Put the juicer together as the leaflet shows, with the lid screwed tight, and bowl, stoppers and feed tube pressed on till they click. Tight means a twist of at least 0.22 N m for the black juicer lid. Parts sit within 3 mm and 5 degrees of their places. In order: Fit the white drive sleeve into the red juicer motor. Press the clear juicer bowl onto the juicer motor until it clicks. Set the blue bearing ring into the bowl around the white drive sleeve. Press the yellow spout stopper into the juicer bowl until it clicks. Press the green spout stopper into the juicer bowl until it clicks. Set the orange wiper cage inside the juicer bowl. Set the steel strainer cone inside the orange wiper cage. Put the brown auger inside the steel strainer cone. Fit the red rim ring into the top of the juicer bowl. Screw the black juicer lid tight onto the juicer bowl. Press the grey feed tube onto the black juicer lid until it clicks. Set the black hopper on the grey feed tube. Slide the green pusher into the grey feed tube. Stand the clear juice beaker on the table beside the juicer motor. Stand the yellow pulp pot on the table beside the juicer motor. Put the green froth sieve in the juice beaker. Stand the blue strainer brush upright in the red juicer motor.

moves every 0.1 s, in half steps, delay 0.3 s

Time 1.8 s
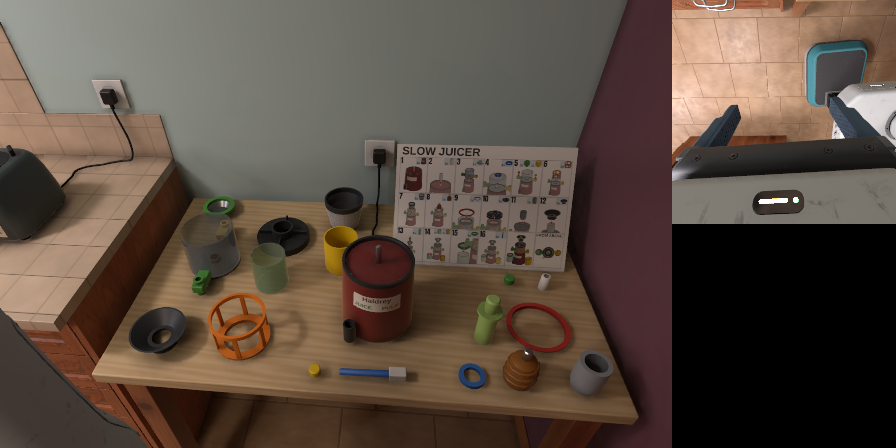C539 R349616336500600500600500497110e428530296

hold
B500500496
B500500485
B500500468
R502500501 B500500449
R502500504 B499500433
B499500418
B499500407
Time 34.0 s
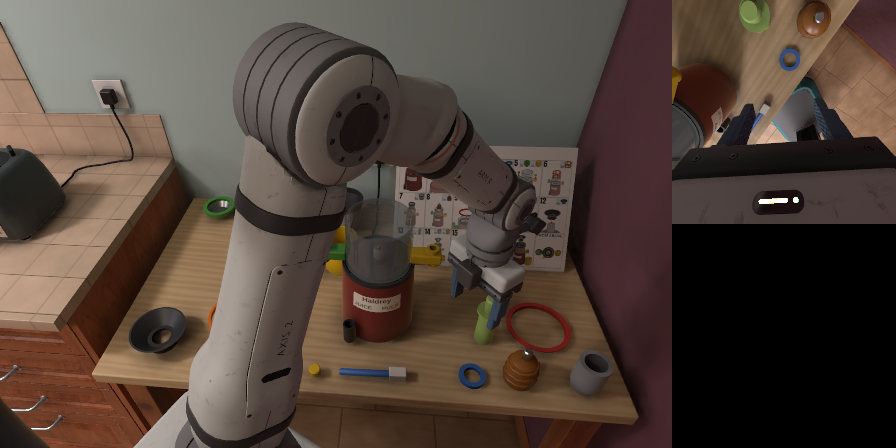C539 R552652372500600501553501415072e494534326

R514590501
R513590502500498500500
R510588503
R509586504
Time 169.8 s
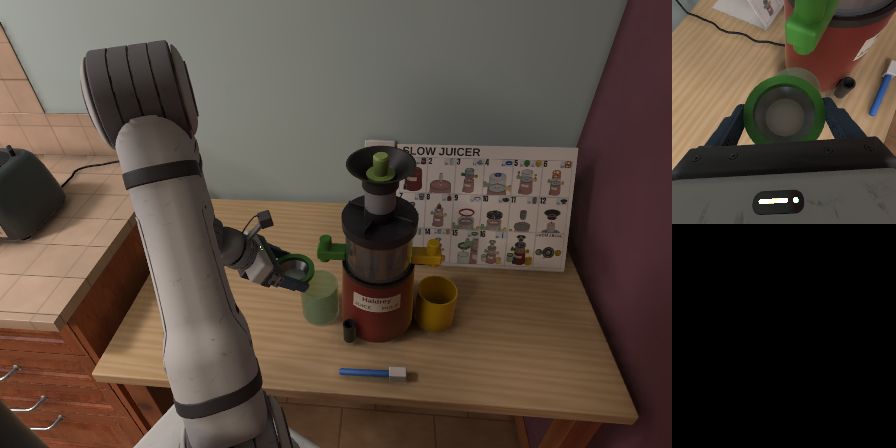C539 R473669413564571530542500409091e449544357

R517502507
hold
hold
R500498500
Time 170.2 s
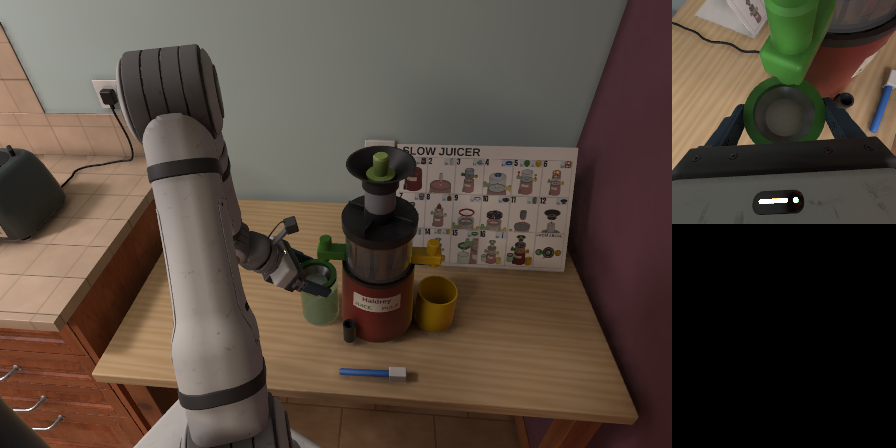C539 R484674416564571528540500408091e454547363

R500500500
R500506500
R499514502
R499520502
R500522500
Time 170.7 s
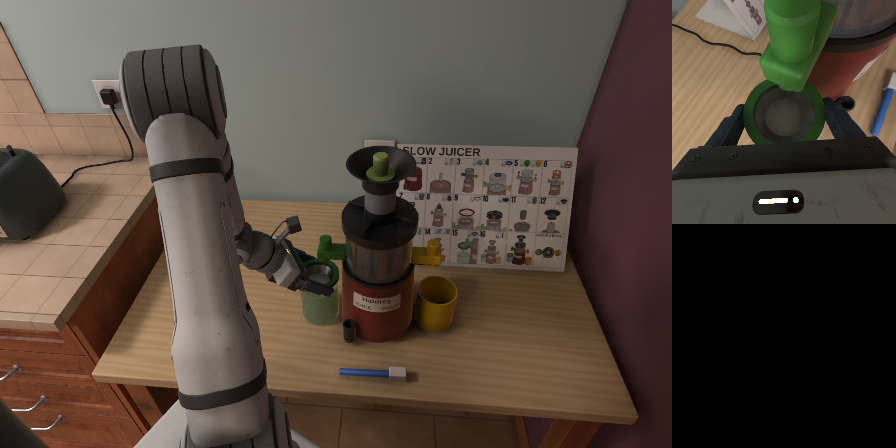C539 R484674416564571528540500408091e454547363

R500520500
R500516500
R500510500
hold
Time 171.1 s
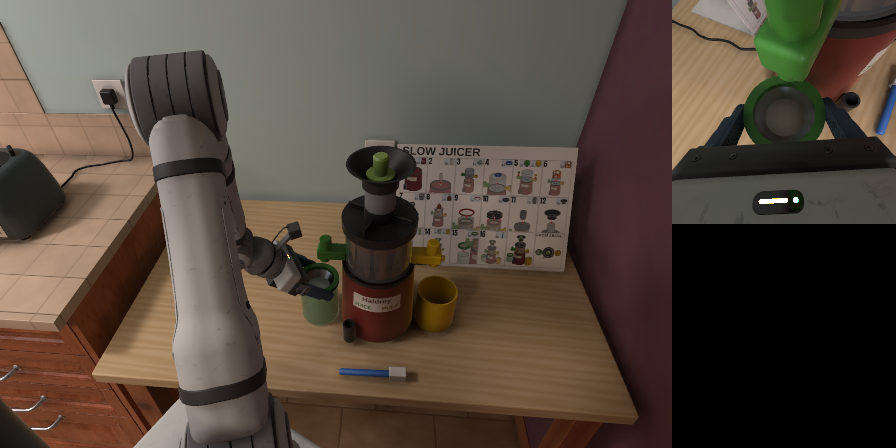C539 R484678416565571528540500408091e454550366

hold
hold
R500500500500500500513
hold
hold
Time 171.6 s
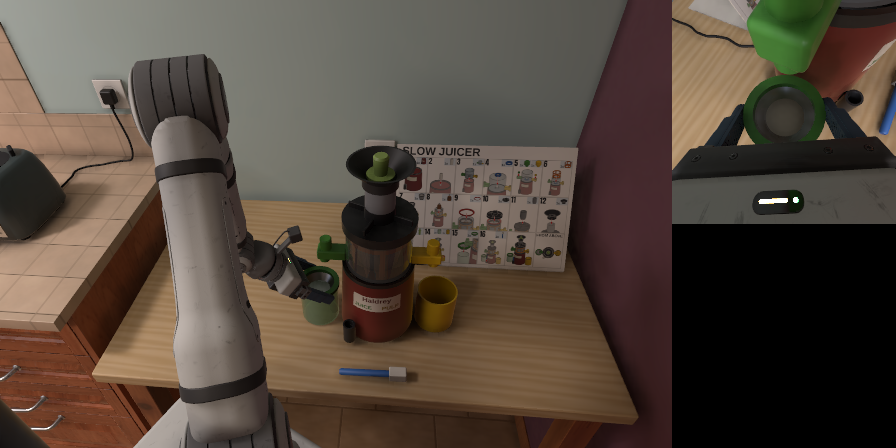C539 R484680416564571528540500408091e453551368

hold
R498498499
R486494492
R469488485
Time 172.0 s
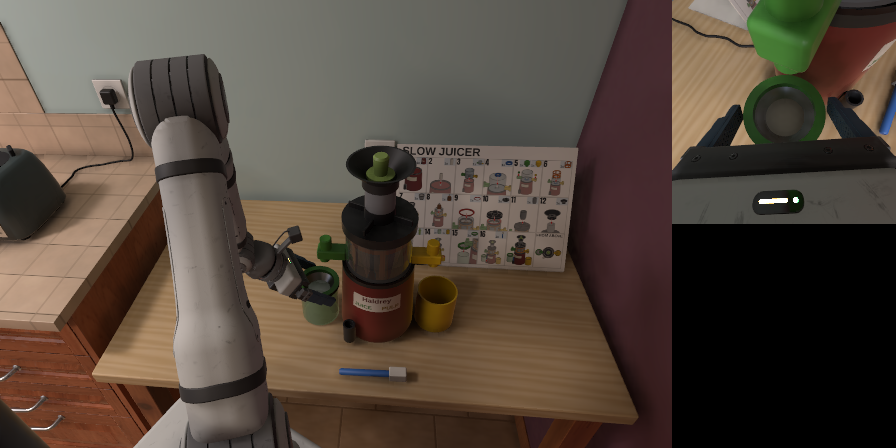C539 R484680416564571528540500408104e453551368

R446478476
R431468469
R435458467499500502500
R450450466498502506500
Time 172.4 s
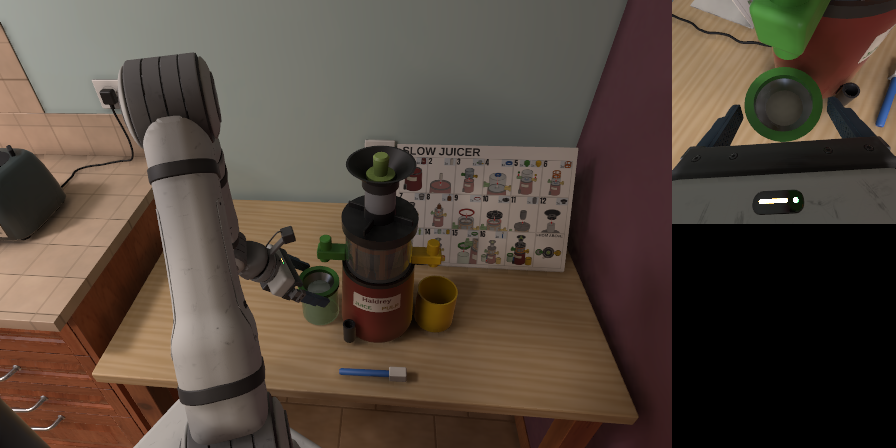C539 R480678414564571528540500408104e451550367

R482458450490508520500
R510474428483512537460
R534494413480516552460
R546506407478518561460
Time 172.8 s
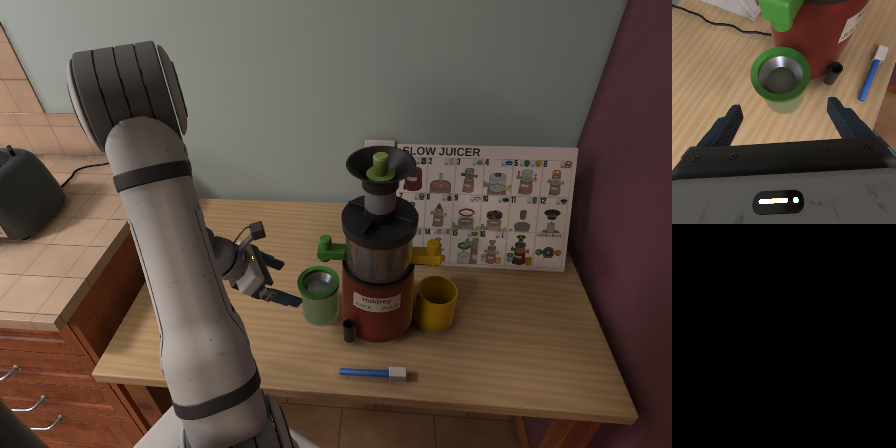C539 R468669407562574527539500408104e446544356

R547510418480518557500
R544508436486516549460
R540508445487514545463
R542506449488514543500
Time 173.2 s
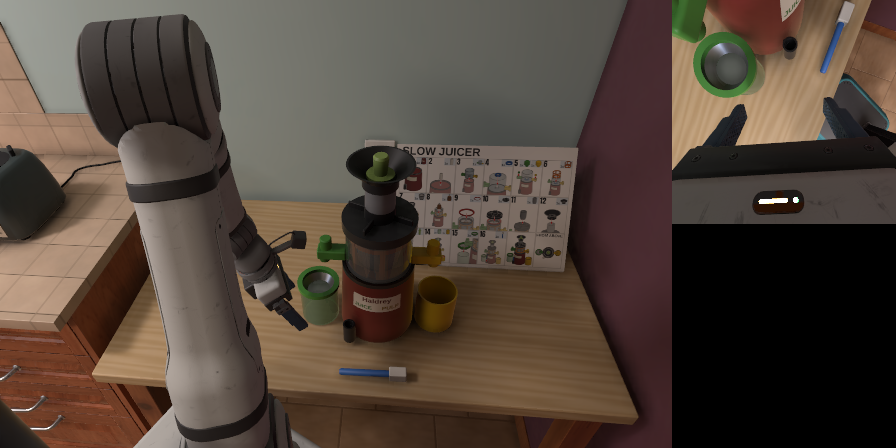C539 R474668388532594509528500404090e461534339

R546506457491514546500
R550506462491512546500
R554506467492512549500
R566504471493514557500
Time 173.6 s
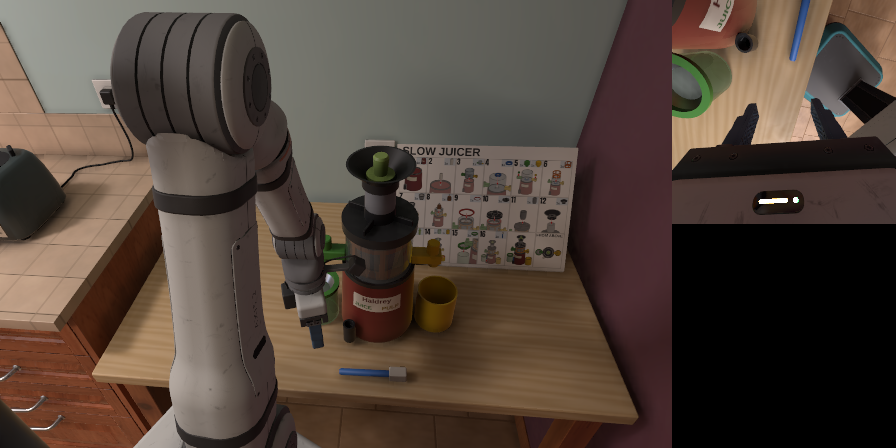C539 R484670377499600500517500402061e472531332

R580502474494518562500
R596508483495520568500
R602514493498520570500
R590532502501516560500
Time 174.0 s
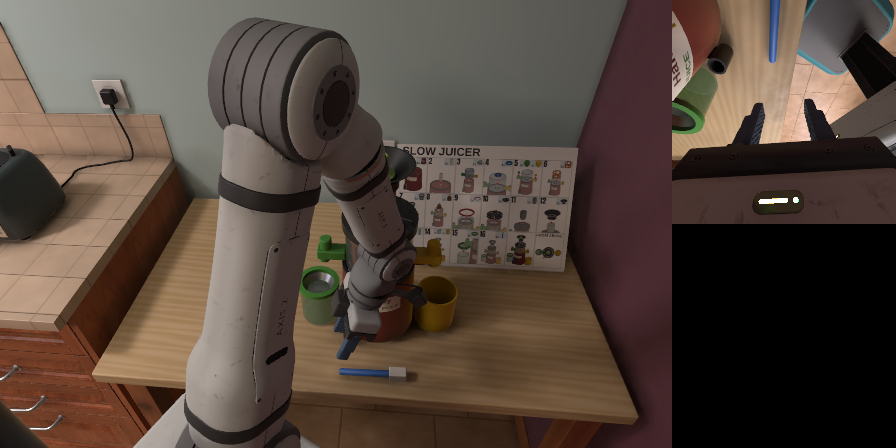C539 R496671370461592497507500400048e488535335

R571550507502512548500
R545566513502508531500
R528572516500506517500
R512560514500504507500
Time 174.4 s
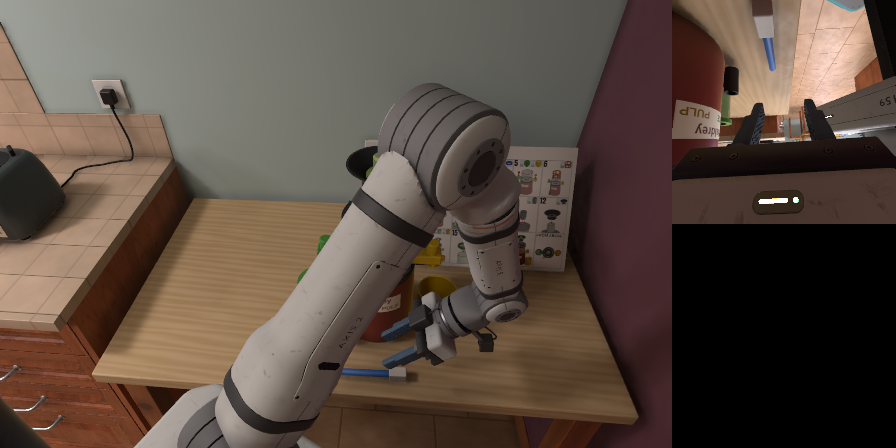C539 R516675369424564505494500400048e522552342

R505540511
R501520506500500500500
hold
hold
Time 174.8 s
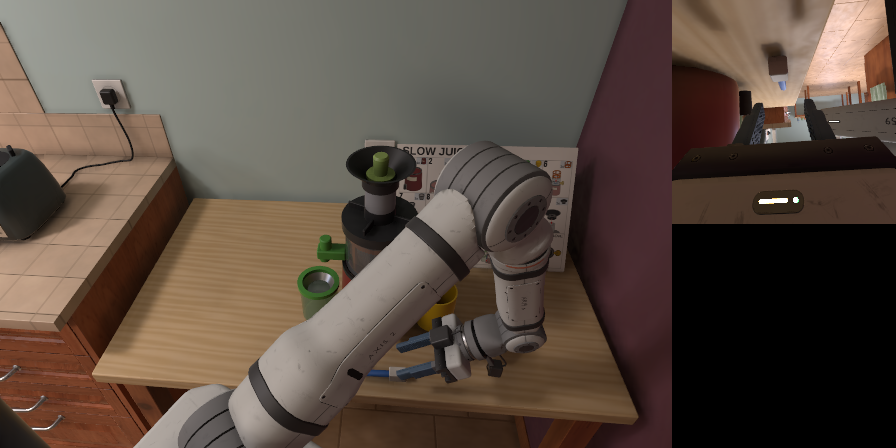C539 R522687372416554509490500401048e538571347

hold
hold
R501516498
R501534498501500498486
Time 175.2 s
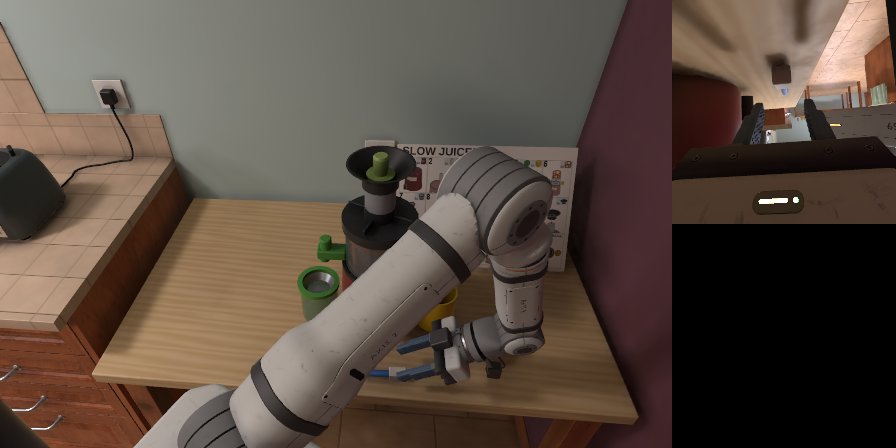C539 R522690373416554509490500401048e539574349

R501540498
R500534500
R500520500
hold
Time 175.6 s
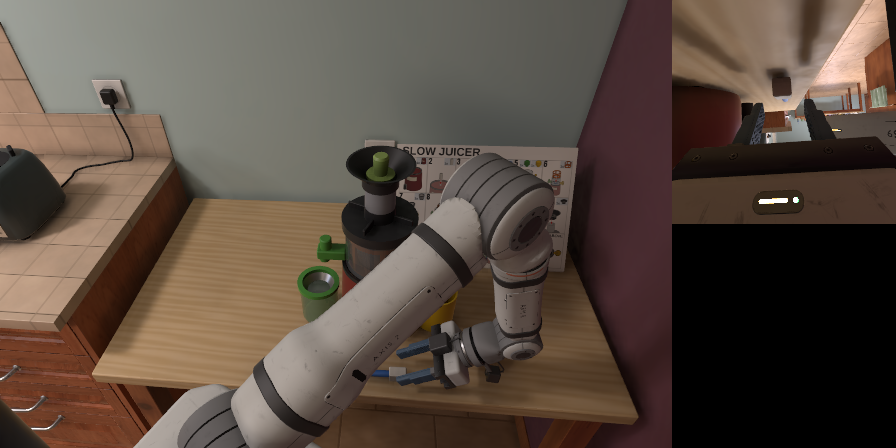C539 R522693373416554509490500401048e541576349

hold
R500498500500500500483
hold
R500500500
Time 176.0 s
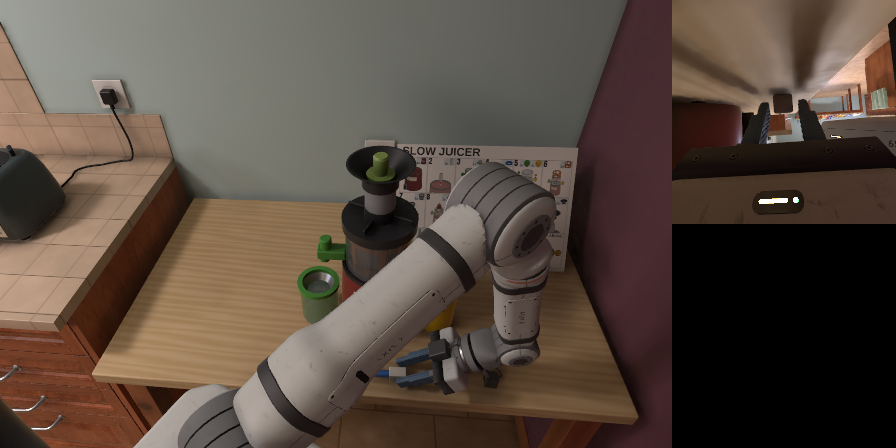C539 R522698373417554509490500401034e543580350

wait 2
R498500499500500500495
hold
R500500500
hold
R500496500
R500482500
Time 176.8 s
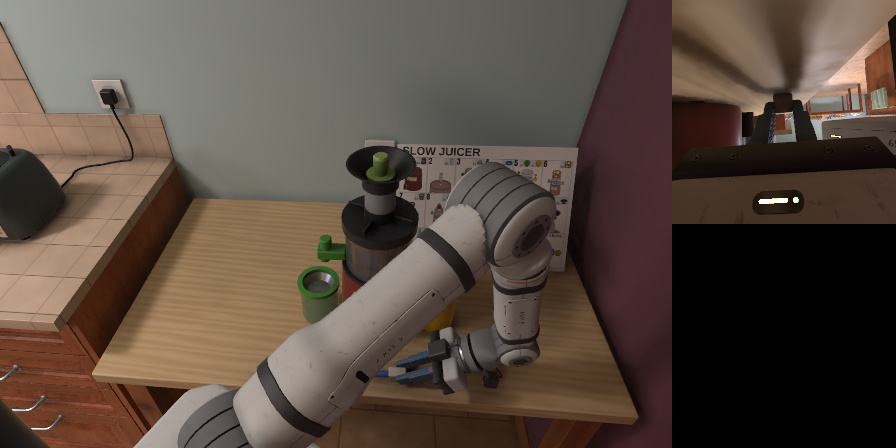C539 R522698373416554509490500401021e543580350

R497462498500500497500
R485434494498496486500
R467414488497490473500
R444414482499484454500
R428426477499478440500
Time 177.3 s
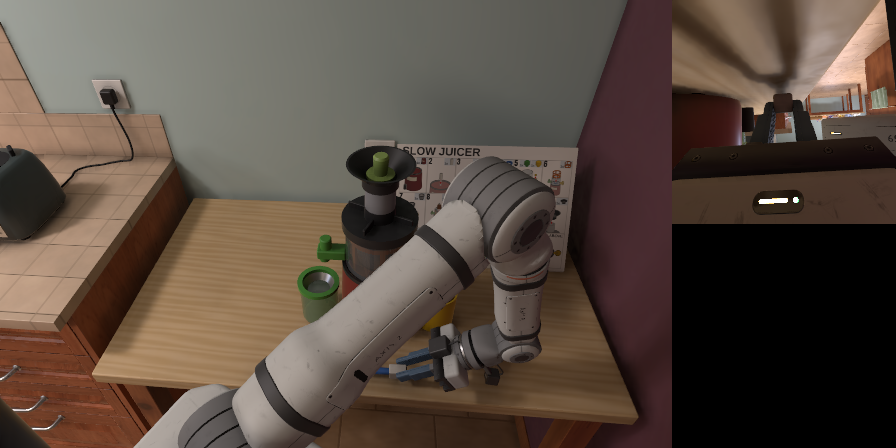C539 R522694373417555509490500401021e541576349

R421436479501476431500
R425442487505474429500
R434442506509474427500
R444440526511474427500
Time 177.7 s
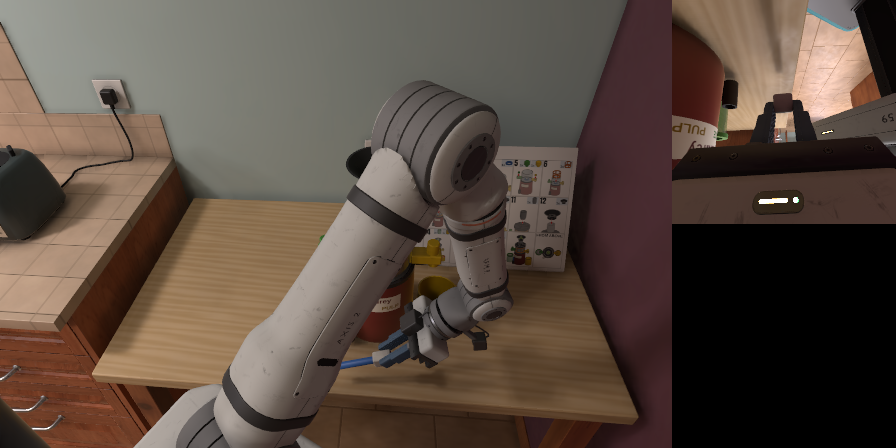C539 R511678369437578500500500400021e516549343

R455442544515476432500
R465444558518478439500
R475448568518480441500
R483452577521480441500
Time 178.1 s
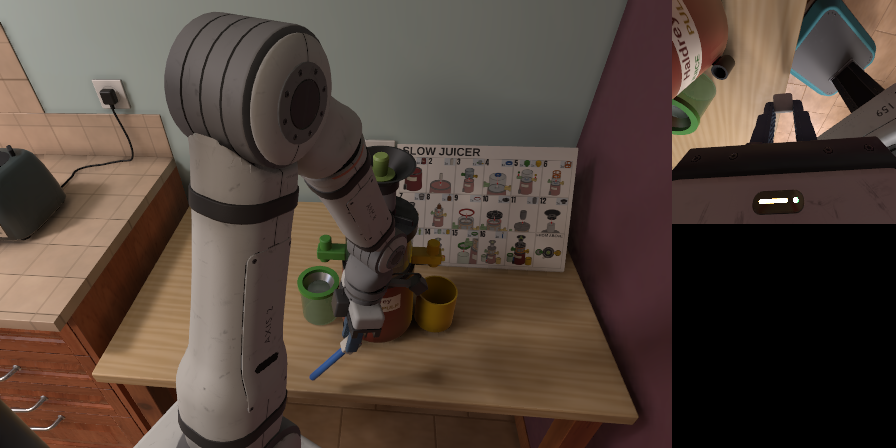C539 R497665370487599497520499402021e479531326

R499466576521482451500
R517488565518486466500
R530506547510492480500
R530516527
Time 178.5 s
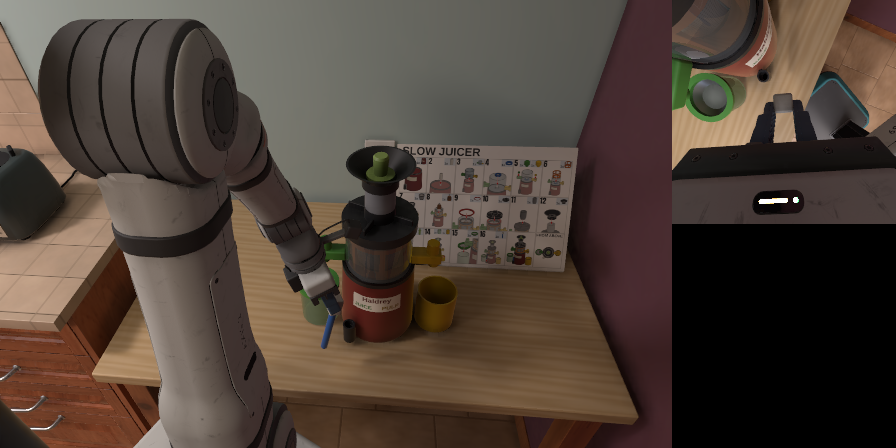C539 R491655383531594510535499406021e468528317

R522514511
hold
hold
hold
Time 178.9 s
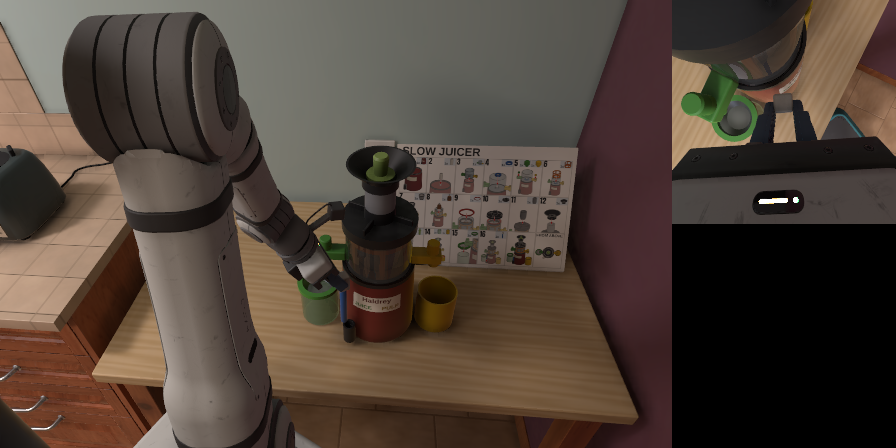C539 R496654393546587520541500409021e468530326

R503508500
R503516500503500500500
R502522501
R500526500
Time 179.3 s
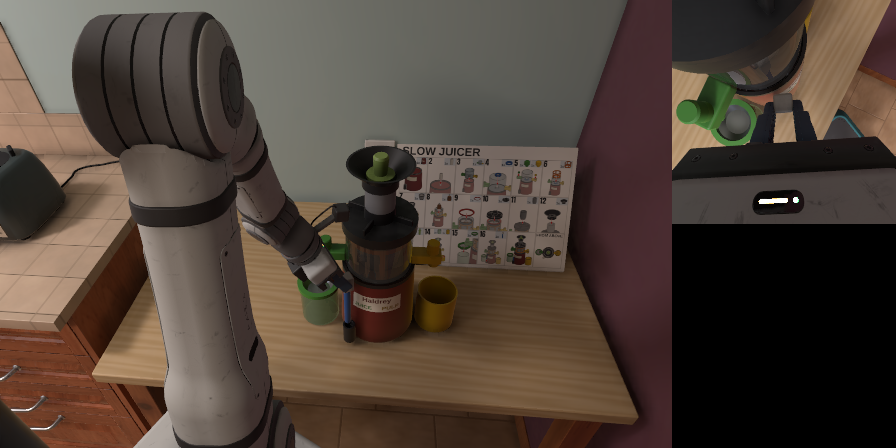C539 R497655394546587520541500409021e468530327

R500536500
R500544500
R500538500
R500526500
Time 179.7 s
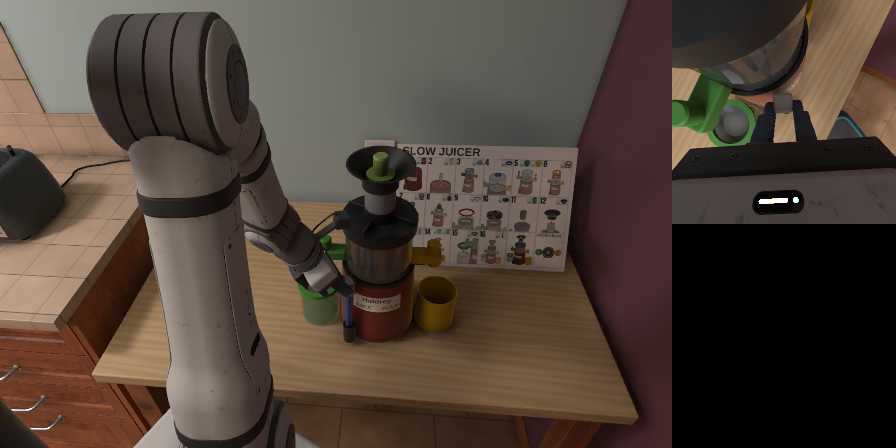C539 R497660394546586521541501409021e468531331

hold
hold
hold
R500500500500500500510
